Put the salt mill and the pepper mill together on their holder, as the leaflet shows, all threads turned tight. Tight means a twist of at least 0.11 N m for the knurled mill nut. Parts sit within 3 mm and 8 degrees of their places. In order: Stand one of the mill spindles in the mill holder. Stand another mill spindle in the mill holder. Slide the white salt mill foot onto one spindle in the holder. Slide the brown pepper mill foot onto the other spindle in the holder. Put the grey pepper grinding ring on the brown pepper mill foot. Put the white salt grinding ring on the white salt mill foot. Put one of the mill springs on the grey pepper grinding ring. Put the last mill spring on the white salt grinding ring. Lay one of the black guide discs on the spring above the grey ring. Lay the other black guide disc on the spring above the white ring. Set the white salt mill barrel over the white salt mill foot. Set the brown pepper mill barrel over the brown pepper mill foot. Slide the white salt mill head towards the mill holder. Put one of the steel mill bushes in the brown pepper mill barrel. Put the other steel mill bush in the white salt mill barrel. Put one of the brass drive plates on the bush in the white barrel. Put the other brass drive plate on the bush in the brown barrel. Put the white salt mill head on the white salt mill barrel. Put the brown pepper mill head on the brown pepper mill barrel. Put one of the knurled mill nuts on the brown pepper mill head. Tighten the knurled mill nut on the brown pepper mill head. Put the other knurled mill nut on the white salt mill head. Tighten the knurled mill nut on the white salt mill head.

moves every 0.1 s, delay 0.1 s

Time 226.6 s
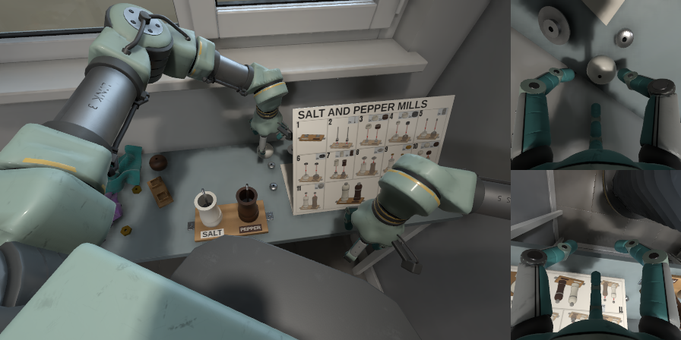C552 R561632299500600500402500522063t500460647i534520647m466520646e624566271 L509636386502597525477524406073t500545647i538478647m462478646e452544345 E521552

hold
hold
hold
L500497499
hold
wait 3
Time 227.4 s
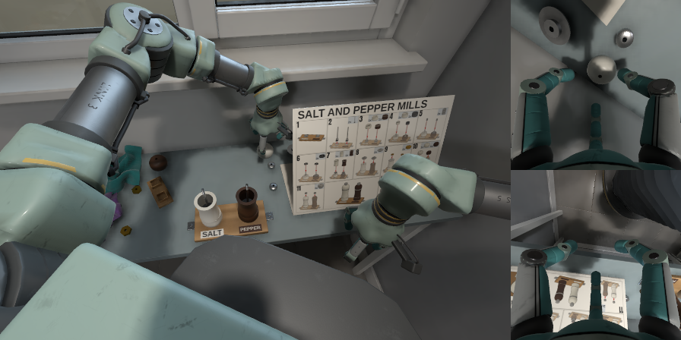C552 R561632299500600500402500522063t500460647i534520647m466520646e624566271 L509636386502597525477524406073t500545647i538478647m462478646e452543345 E521552

L498506499t500497500i496502500m504502500
L498514499t500489498i486508497m514508498
L497524499t500495499i494503499m506503499
L498529499t500501500i502499500m498499500
L499526499m493496501
L499519499
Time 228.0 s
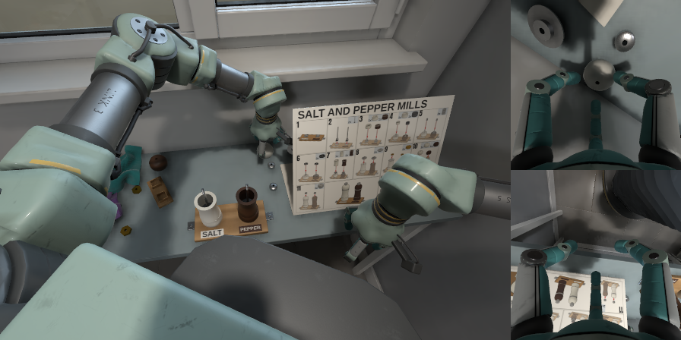C552 R561632299500600500402500522063t500460647i534520647m466520646e624566271 L508644387502597525477524406061t500540646i533481646m467481646e454549346 E521552

L500510499
hold
hold
hold
Lt500496500i497502500m503502500
Lt500495500i496502500m504502500
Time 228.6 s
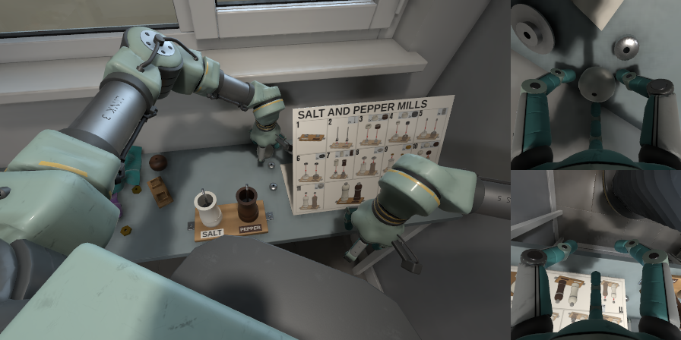C552 R561632299500600500402500522063t500460647i534520647m466520646e624566271 L508648387502597525477524406068t500542647i536479646m464479646e454552346 E521552

Lt500495500
Lt500495500i496502500m504502500
Lt500495500i496502500m504502500
Lt500495500i496502500m504503500
Lt500495500i496502500m504503500
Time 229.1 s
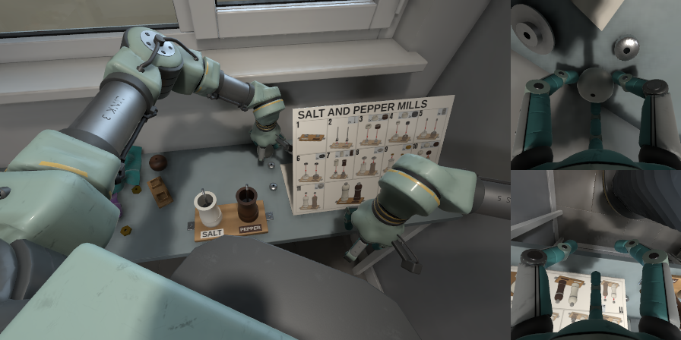C552 R561632299500600500402500522063t500460647i534520647m466520646e624566271 L508648387502597525477524406055t500535647i531482646m469482646e454552346 E521552

Lt500499500i501500500m504502500
Lt500496499i496503499m504502499
Lt500491497i490506497m510506497
Lt500486495i482510494m515510494
Lm516510494
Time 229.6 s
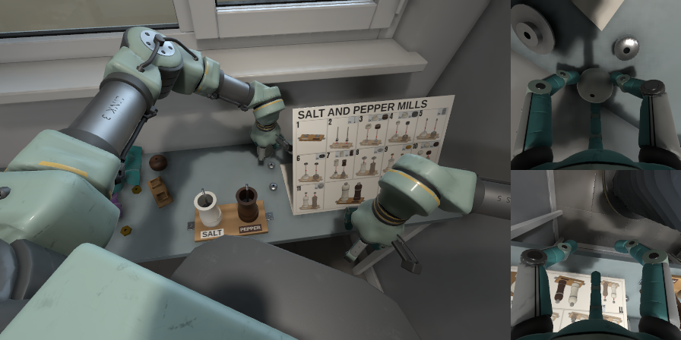C552 R561632299500600500402500522063t500460647i534520647m466520646e624566271 L508648387502597525477524406051t500532647i530483646m471483646e454552346 E521552

hold
hold
L494493496
L487488492501501499500e481495500
L471486484e465490499
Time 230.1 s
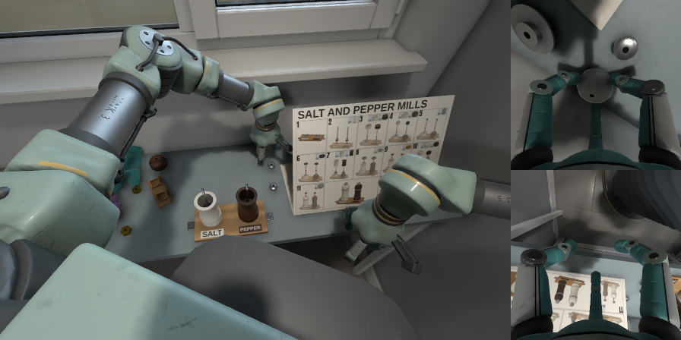C552 R561632299500600500402500522063t500460647i534520647m466520646e624566271 L507646386502597525477525406046t500529645i527485646m472484646e452550346 E521552

L456488476e452489497
L444493469t500498500i491503497m510505497e443494494
L438497466t500497500i493504498e437500490
L438497466t500496500i496503500m503502500e436501486
L440497467t500495500i496503500m503502500e436504482
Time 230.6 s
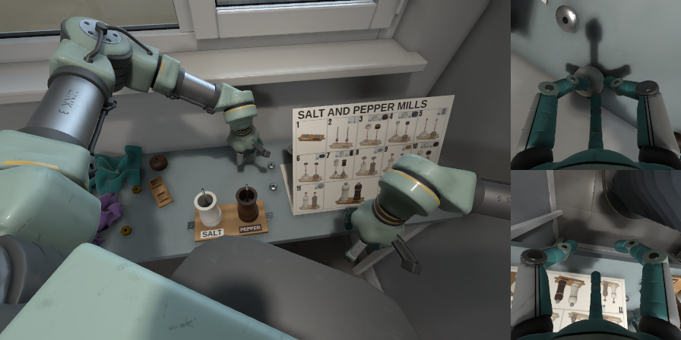C552 R561632299500600500402500522063t500460647i534520647m466520646e624566271 L485643374503597526477526406019t500519643i515492642m486492642e429547343 E521552

L457497475t500494499i495503499m505503499e454505485
L476497485t500503504i504497505m496497505e475506491
Lt500503504i504498505m496498505
L499498498t500502503i503498504m497498504
Lt500497501i498501501m502501501
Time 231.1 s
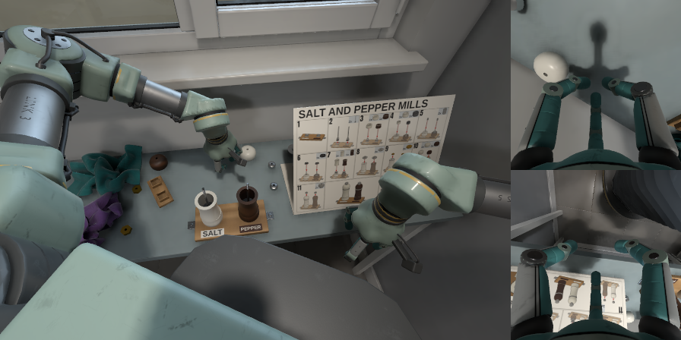C552 R561632299500600500402500522063t500460647i534520647m466520646e625566271 L477642369503597526476526406022t500519647i516491647m484491646e417548339 E521552

Lt500495500i496502500m504502500
Lt500495500i496503500m504502500
Lt500495500i496503500m504502500
Lt500495500i496503500m504502500
Lt500495500i495502500m504503500
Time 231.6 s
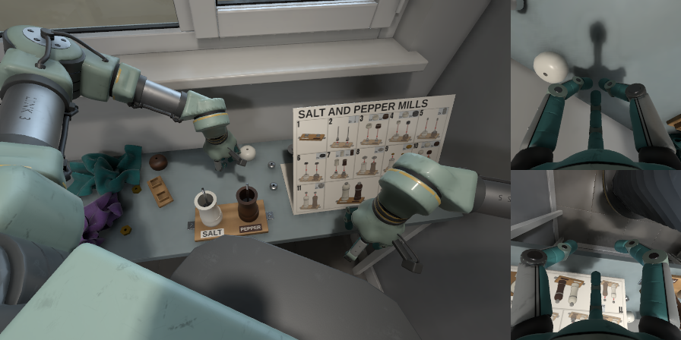C552 R561631299500600500402500522063t500460647i534520647m466520646e624566271 L476642369503597526477525406009t500512647i511494647m489493647e417548338 E521552

Lt500495500i495502500m504503500
Lt500497500i497501500m502501500
L501493500500501500500t500511500i509495500m492495500
L503484501500503501500t500520500i517491500m484490500
L514476509499507503500t500527500i524487500m477487500
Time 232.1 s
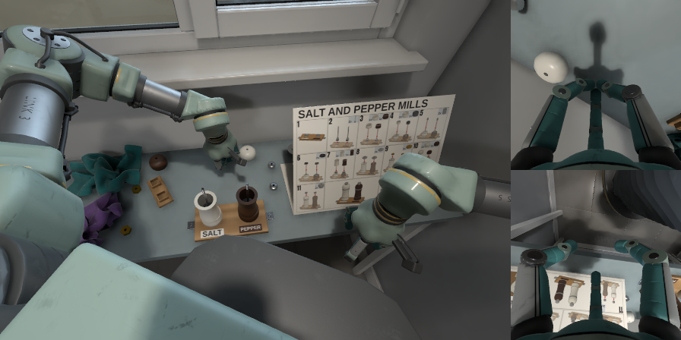C552 R561632299500600500402500522063t500460647i534520647m466520646e624566271 L477640370503597525475525407025t500521647i517490647m483490647e417547338 E521552

L529472521498512506500t500526500i524487500m477487500
L542475532498516508500
L548482537497518509500
L540494530497515507500
L526506518498511505500i501499500
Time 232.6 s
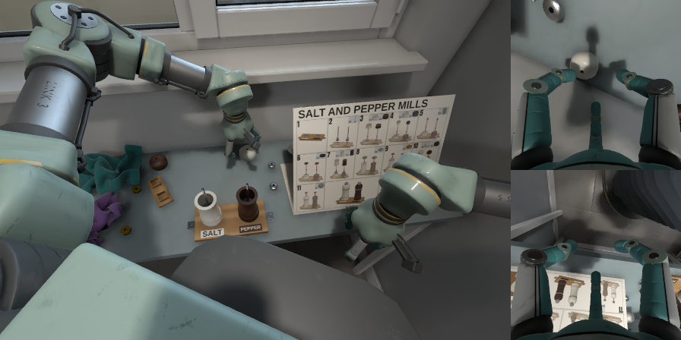C552 R561632299500600500402500522063t500460647i534520647m466520646e624566271 L490633381498598522456519412069t500543647i537479647m464479647e434541343 E521552

L511511507
L503508501
hold
hold
hold
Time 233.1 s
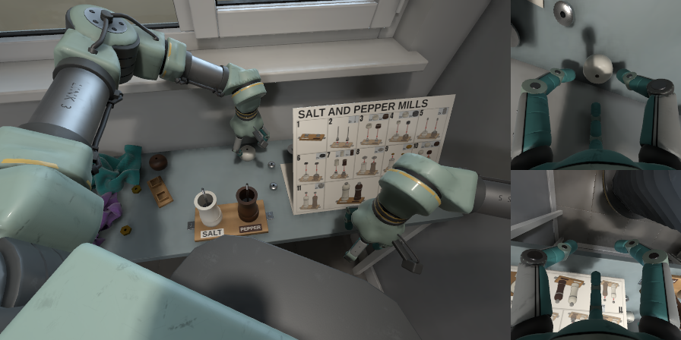C552 R561632299500600500402500522063t500460647i534520647m466520646e624566271 L493636383497598521451517415070t500543647i537479647m463479647e439544344 E521552

hold
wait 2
L499506499
L499514499
L500524499
L500529499
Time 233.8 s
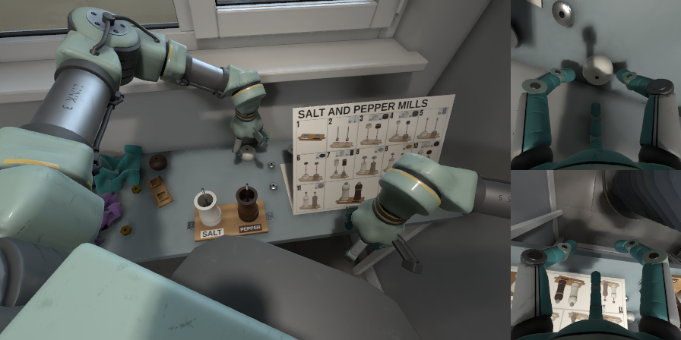C552 R561632299500600500402500522063t500460647i534520647m466520646e624566271 L493639383497598521451517415070t500543647i537479647m463479647e440546345 E521552

L500526499
L500519499
L500510499
hold
hold
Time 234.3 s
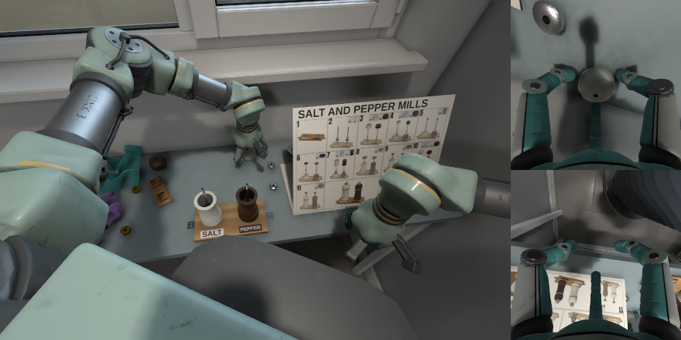C552 R561632299500600500402500522063t500460647i534520647m466520646e624566271 L493648383497598521451517415070t500543647i537479647m463479647e442551345 E521552

hold
hold
Lt500495500i495502500m504503500
hold
Lt500495500i495503500m504502500
Lt500495500i495503500m505502500
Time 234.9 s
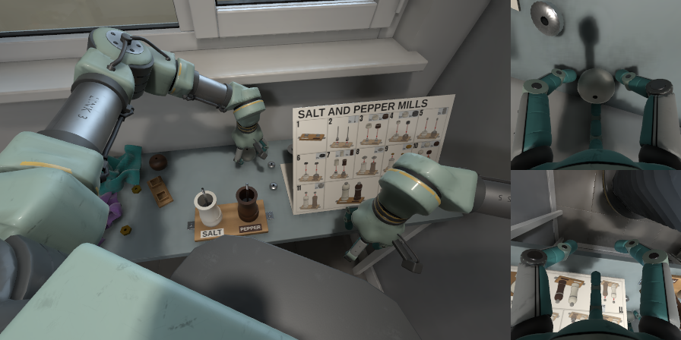C552 R561632299500600500402500522063t500460647i534520647m466520646e624566271 L493648383497598521451517415063t500539647i534480647m466481647e442552345 E521552

Lt500495500i495503500m505502500
Lt500495500i495503500m505503500
Lt500495500i495503500m504503500
Lt500496499i495503498m504503499
Lt500491497i489507496m511506496
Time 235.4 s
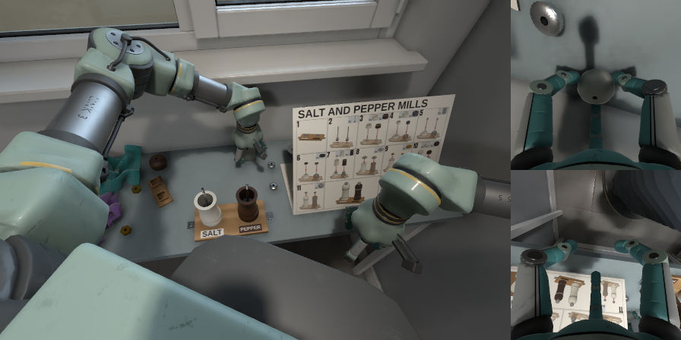C552 R561632299500600500402500522063t500460647i534520647m466520646e624566271 L493648383497598521451517415054t500535647i530483647m470483647e442552345 E521552

Lt500487495i483510493m517510493
Lt500486495i483510493m518510493
Lt500487496
Lm517509494
hold
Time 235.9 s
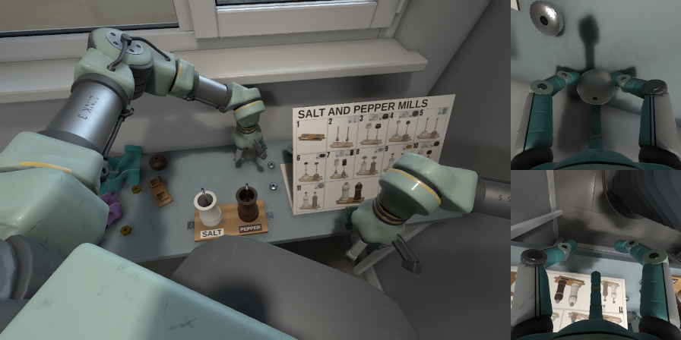C552 R561632299500600500402500522063t500460647i534520647m466520646e624566271 L493648383497598521451517415051t500534646i528483646m471483646e442552345 E521552

hold
L496496496
L491494492
L480493485
L470494478
L460496472
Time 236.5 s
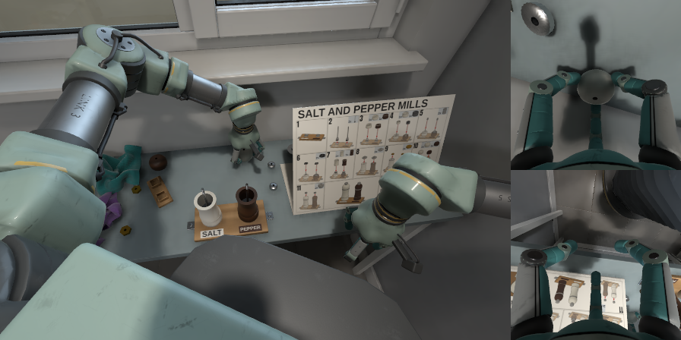C552 R561632299500600500402500522063t500460647i534520647m466520646e624566271 L488647379497598521451517415051t500534646i528483646m471483646e436550344 E521552

L455497468e451499488
L453498466e448505485
L453498466
L458500469
L464502473
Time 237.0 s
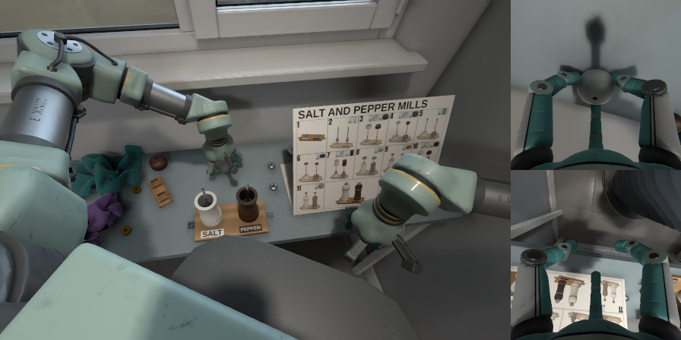C552 R561632299500600500402500522063t500460647i534520647m466520646e625566271 L470647367497598521451517415051t500534646i528483646m471483646e416550338 E521552

L474503480
L483504486499500500500
L491502492
L496501496
hold
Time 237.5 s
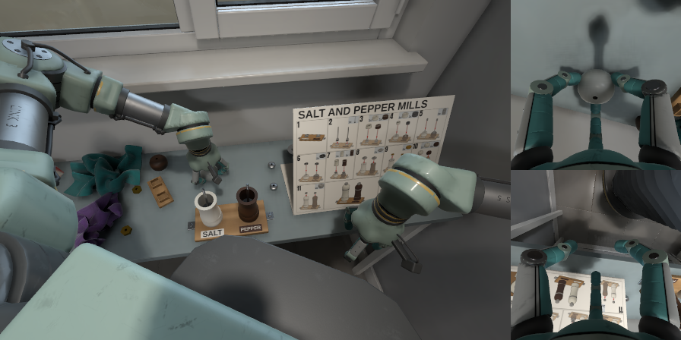C552 R561632299500600500402500522063t500460647i534520647m466520646e624566271 L463648362497598521451517415050t500533646i528484646m472483646e409551335 E521552

hold
Lt500491498i488507496m512508496
Lt500497499i496502499m504503499
L499499499t500501500i501500500m499500500
L499497499500500500500t500502500i502499500m498499500
L500493499t500503500i502498500m497499500
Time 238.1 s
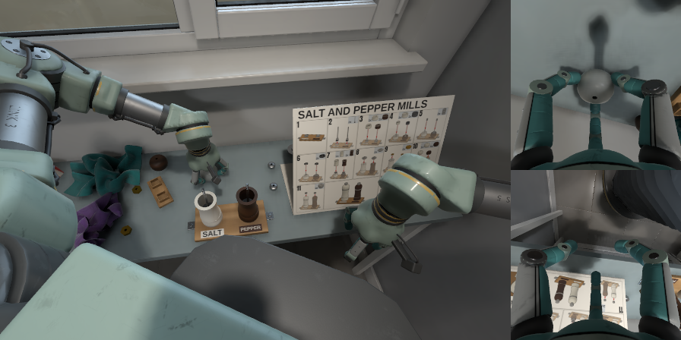C552 R561632299500600500402500522063t500460647i534520647m466520646e624566271 L463648362497598521451517415053t500534646i530483646m471482646e408550335 E521552

L502485499500499499500t500504500i503498500m496498500
L507472502501497495500t500507500i506496500m494497500
L514461505502494491500
L525463511502490486500
L536472516502488483500m498500500
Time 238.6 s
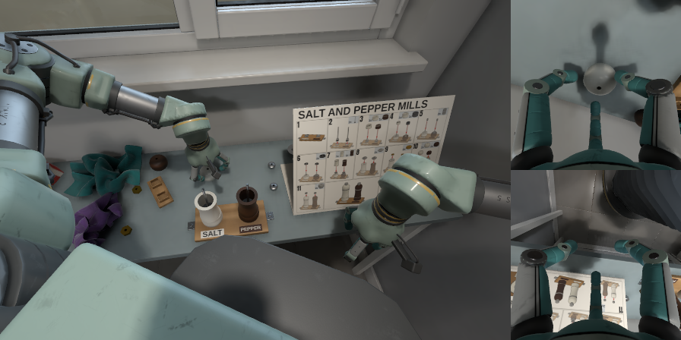C552 R561632299500600500402500522063t500460647i534520647m466520646e624566271 L466640363502598522455521413066t500541646i535480646m465479646e405547332 E521552

L547486521502487482500
L554495524502487481500
L558501525501487480500
L559504526500487480500
L560505526500487480500
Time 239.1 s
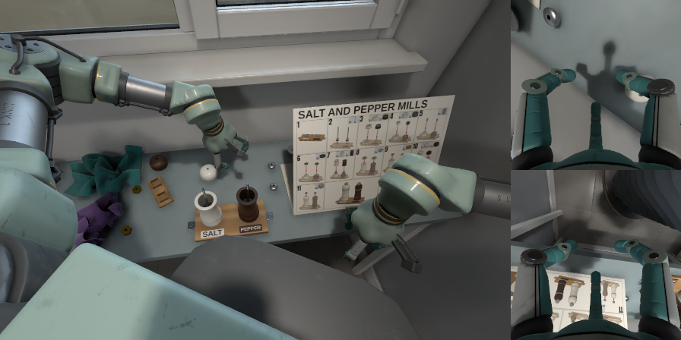C552 R561632299500600500402500522063t500460647i534520647m466520646e624566271 L485636372522594526478531407068t500542646i536479646m464479646e412552336 E521552

L560506526499487480500
L560507526499488480500
L560507526498488480500
L561506524498490482500
L563504521498492486500
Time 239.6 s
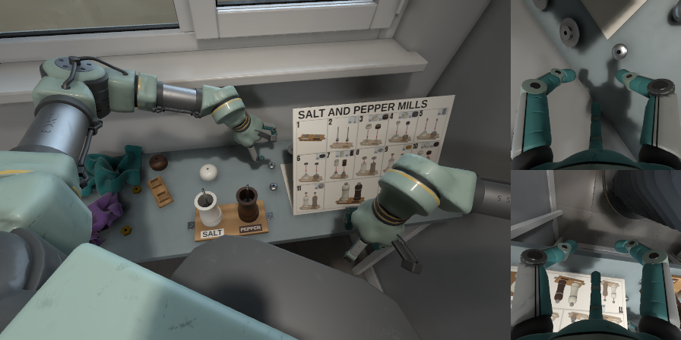C552 R561632299500600500402500522063t500460647i534520647m466520646e624566271 L510639384542586530503531405068t500542646i536479646m464479646e426564341 E521552

L562502516499495490500
L559500511
L548499506
L536498503501499499500
L521498501
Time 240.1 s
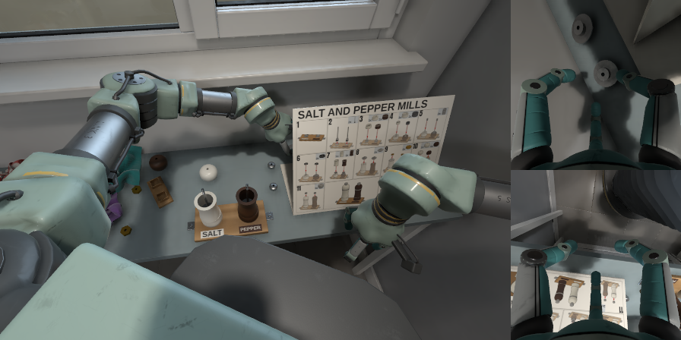C552 R561632299500600500402500522063t500460647i534520647m466520646e624566271 L533640390549581531512529405068t500542646i536479646m464479646e444569344 E521552

hold
hold
hold
hold
hold
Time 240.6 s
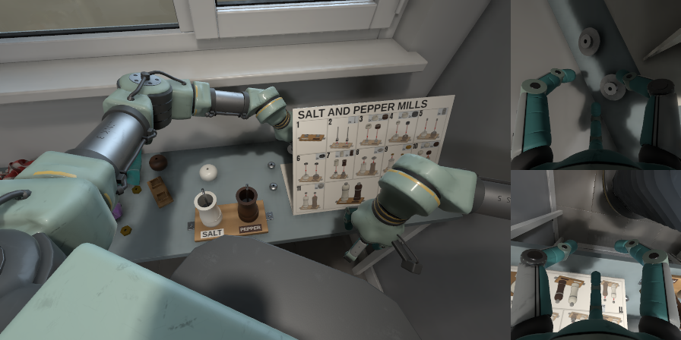C552 R561632299500600500402500522063t500460647i534520647m466520646e624566271 L537640390549581532513529405068t500542646i536479646m464479646e447569344 E521552

hold
L499507499
L499515499
L499521499
L499519499
L499513499
hold
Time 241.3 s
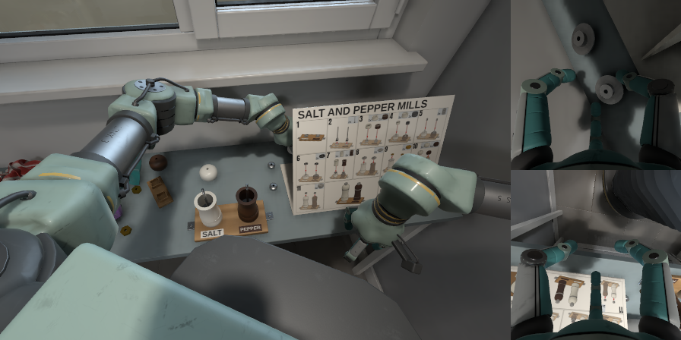C552 R561632299500600500402500522063t500460647i534520647m466520646e624566271 L537646391549581532513529405068t500542646i536479646m464479646e448573343 E521552

hold
hold
hold
L500499498t500492500i493504500m507504500
L500499497t500499500i498501500m502501500
Lt500495500i493504499m506504499
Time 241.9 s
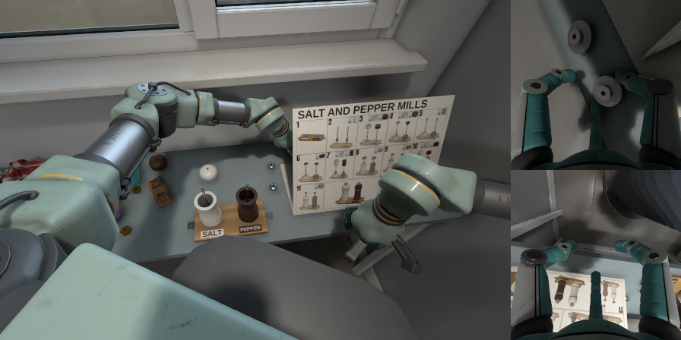C552 R561632299500600500402500522063t500460647i534520647m466520646e624566271 L537647391549581532513529405060t500538646i533481646m467481646e448574343 E521552

Lt500496500i496502500m504502500
L499499498t500496500
L499499499t500501501i497502501m499499501
Lt500499500i499501500m502502500
Lt500495499i495503498m506505498
L500500499t500492498i493504497m508506497
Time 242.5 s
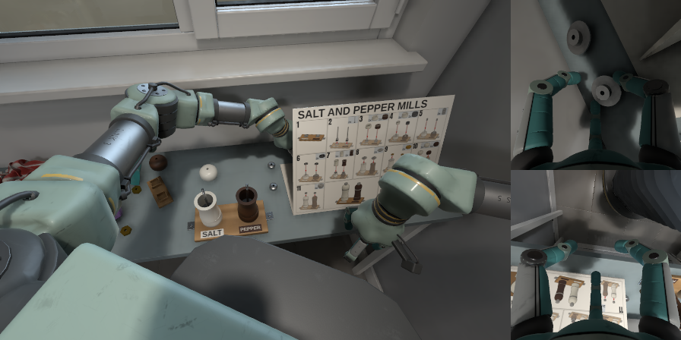C552 R561632299500600500402500522063t500460647i534520647m466520646e624566271 L537647390549581532513529405054t500537647i528484646m469481647e448574343 E521552

hold
L498499498500499500500t500492498i495503499m507507498
L496499498500497500500m506508498
L490499500500494500500
L483499502500492500500
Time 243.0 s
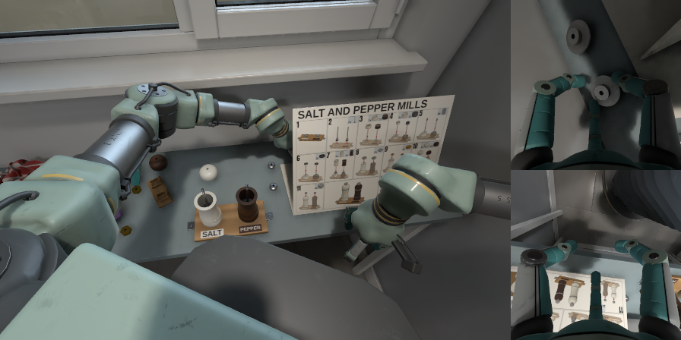C552 R561632299500600500402500522063t500460647i534520647m466520646e624566271 L536648390549581532515529405047t500535646i521488644m471480646e448574343 E521552

L472498503500490500500
L462498503500489500500
L453499501500490500500m506509498
L448499498500493500500
L446499494
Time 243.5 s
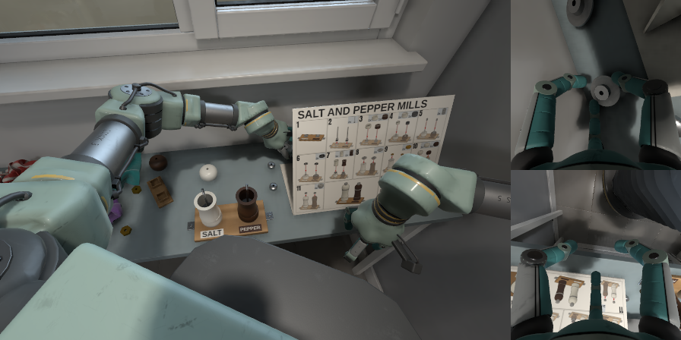C552 R561632299500600500402500522063t500460647i534520647m466520646e624566271 L523648392544581539527529408047t500535646i521488644m471481646e435574341 E521552

L446499491m505510498
L448499485500501500500
L451499479500503500500
L459499469500506500500e457492485
L467499461500509500500
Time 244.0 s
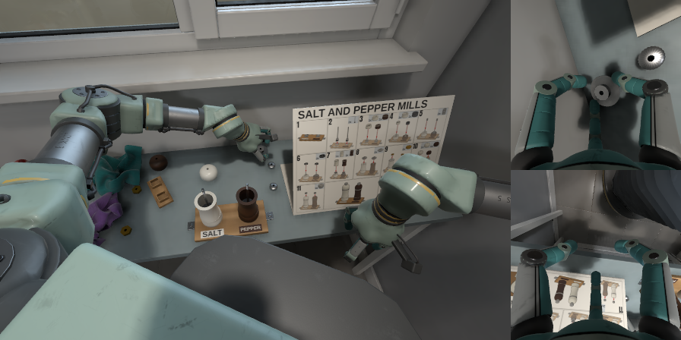C552 R561632299500600500402500522063t500460647i534520647m466520646e624566271 L503648387544581539527529408047t500535646i521488644m471481646e416572336 E521552

L477499457500510500500
L484499458500511500500
L490499465500509500500
L494499475500506500500
L497499485
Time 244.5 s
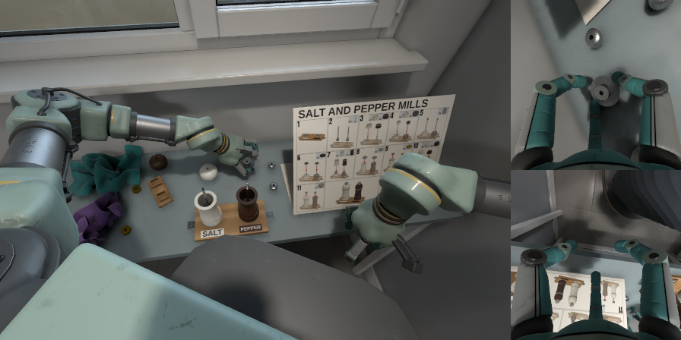C552 R561631299500600500402500522063t500460647i534520647m466520646e625566271 L494647372549581533515530406047t500535646i521488644m471481646e405570330 E521552

hold
L500498497500501500500
hold
L500498499m505511498
hold
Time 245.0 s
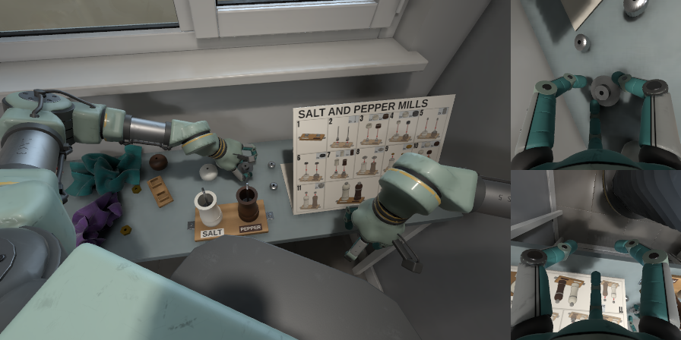C552 R561631299500600500402500522063t500460647i534520647m466520646e624566271 L494647369549581532513530405047t500535646i521488644m471481646e404570330 E521552

hold
Lt500496499m503505499
L500498499t500499500m501500500
L500497499t500502500i501499500m499499500
L501496499t500503500i503498500m498499500
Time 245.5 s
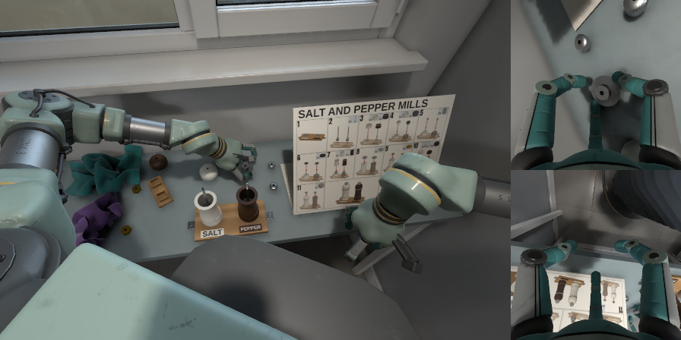C552 R561631299500600500402500522063t500460647i534520647m466520646e624566271 L494647369549581532513530405048t500536647i521488644m470481647e404569330 E521552

L501491499499500501500t500504500i504498501m497499500
L501486499498500503500t500508500i512493501m493497500
L501483499494499508500t500509500i516491502m491496500
L501482499490498514500i515491502
L500481499487498518500i510494501m495498500
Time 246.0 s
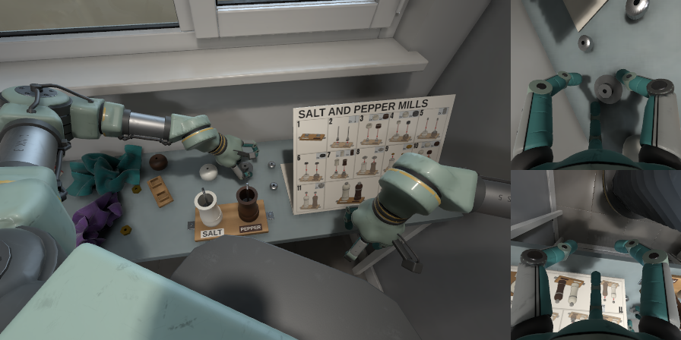C552 R561631299500600500402500522063t500460647i534520647m466520646e625566271 L494643369545584529512527404069t500545647i533481646m463477647e407565332 E521552

L500480498486498520500
L499482497486498521500i503498500
L498485496486498521500
L498492497486498521500
L499499498486497520500
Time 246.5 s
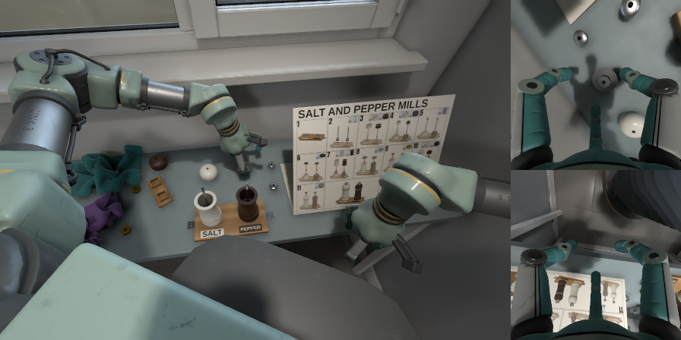C552 R561631299500600500402500522063t500460647i534520647m466520646e624566271 L493638369520597513510511401079t500547647i541476646m459476647e420553340 E521552

L501508499489498517500
L501512499492498512500
L501511498496499507500
hold
L499502499
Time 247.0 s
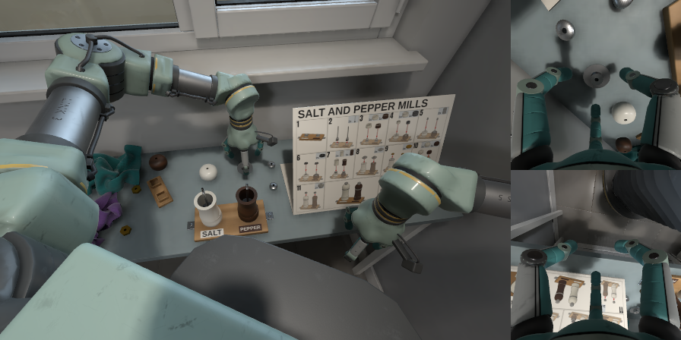C552 R561632299500600500402500522063t500460647i534520647m466520646e624566271 L492641368501600500512500401079t500547647i541476646m459476647e432553343 E521552

hold
hold
hold
hold
L500507499t500495500i496503500m504503500
L500516498500501501500
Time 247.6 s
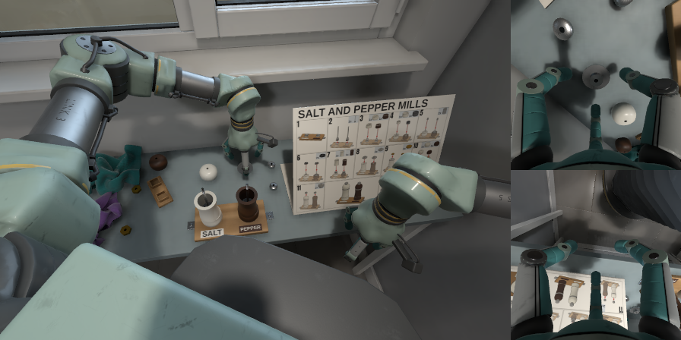C552 R561631299500600500402500522063t500460647i534520647m466520646e624566271 L492642368500600500512500401079t500547647i541476646m459476647e432553343 E521552

L500522498t500495500m504503500
L500521499t500495500i496502500m504503500
L499514499500500500500t500495500i496502500m504503500
L499507499t500495500i496502500m504502500
Lt500495500i496502500m505502500
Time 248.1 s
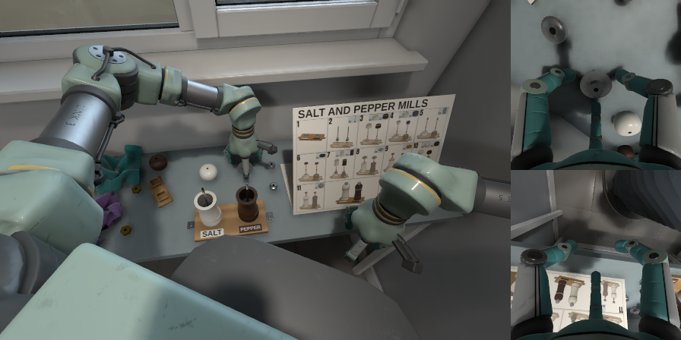C552 R561631299500600500402500522063t500460647i534520647m466520646e624566271 L492649368499600500511500401064t500539647i535480646m465480647e434558344 E521552

Lt500495500i496502500m505502500
Lt500495500i496502500m505503500
Lt500495500i496502500m504503500
Lt500495500i496502500m504503500
Lt500495500i496502500m505503500
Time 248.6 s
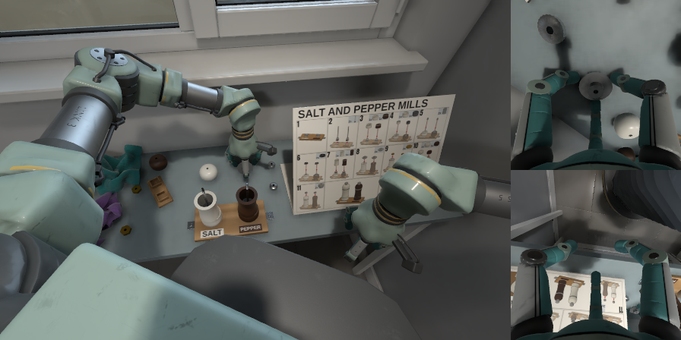C552 R561631299500600500402500522063t500460647i534520647m466520646e624566271 L492650368500600500511500401051t500532647i530483646m471484647e434558344 E521552

Lt500501500i496502500m501500500
Lt500498499i498501499m503502499
Lt500494498i493504498m508505497
Lt500489497i489506496m513507495
Lt500489497i488507496m513508495
